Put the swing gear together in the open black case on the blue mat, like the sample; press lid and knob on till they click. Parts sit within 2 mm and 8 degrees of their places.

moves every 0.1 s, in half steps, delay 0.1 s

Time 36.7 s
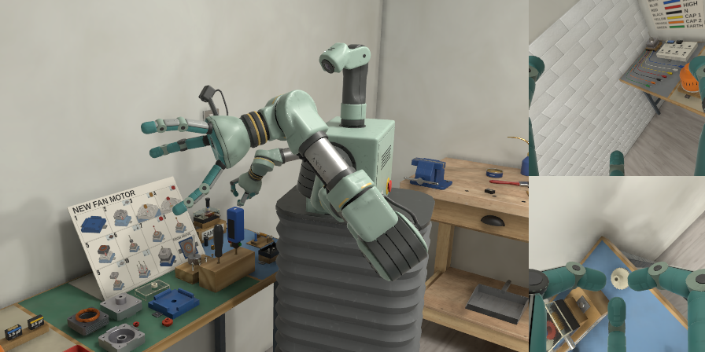C516 R474668750458579545574558466024t500480633i517510633m483510632e566605727 L458554464409529470469501595142t500582647i571459647m429459647e552587448

hold
hold
hold
hold
hold
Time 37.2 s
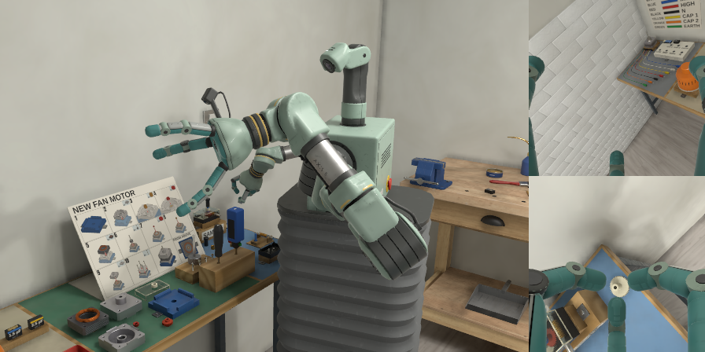C516 R474666751458579546574559467024t500480633i517510633m483510632e567605734 L458556464409529471469499595142t500582647i571459647m429459647e554587455

hold
hold
hold
hold
hold
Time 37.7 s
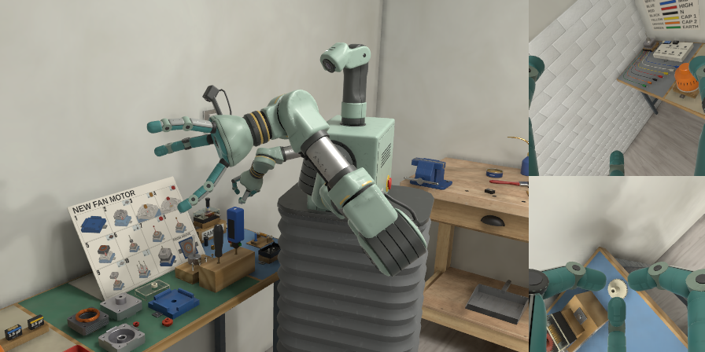C516 R475667753458579545574558466024t500480633i517510633m483510632e567605734 L458555466409529471469500595142t500582647i571459647m429459647e554587455

hold
hold
R488516495493498491500
R475530488484494480500
R468538483477490472500
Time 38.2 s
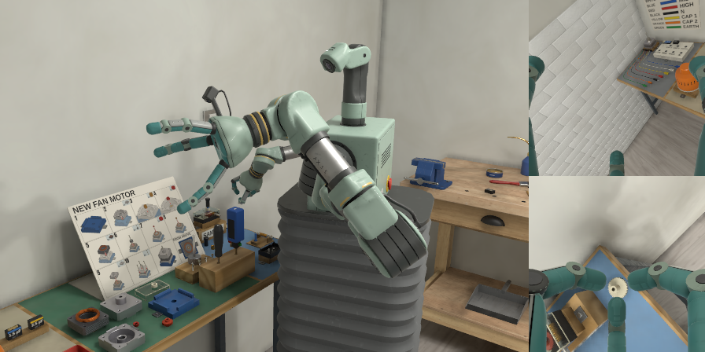C516 R474668752460580544575556466024t500480633i517510632m483510632e567605734 L458555466409529471469500595142t500582647i571459647m429459647e554587455

R470532483473488467500
R473526487471488465500
R475524488469486465500
R477524490469486467500
R479526488469486467500
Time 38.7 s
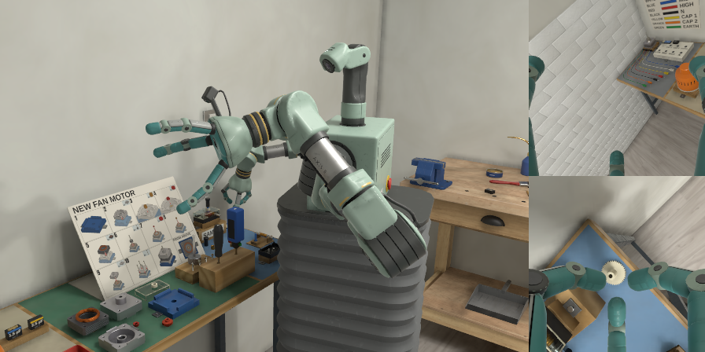C516 R468675748478595524589529464024t500480633i517510633m483510632e552606731 L458555466409529471469500595142t500582647i571459647m429459647e554587455

R477530490469486467500
R475534488469486469500
R479538490476490478500
R487538491483494486500
R496528496
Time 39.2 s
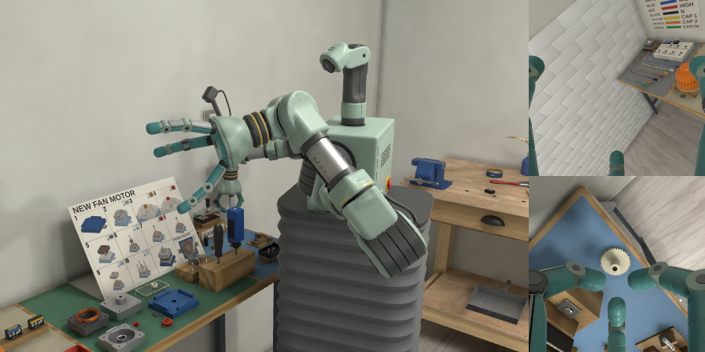C516 R463683745498600502595502469024t500480633i517510633m483510632e531607723 L458555466409529471469500595142t500582647i571459647m429459647e554587455

hold
hold
hold
hold
hold
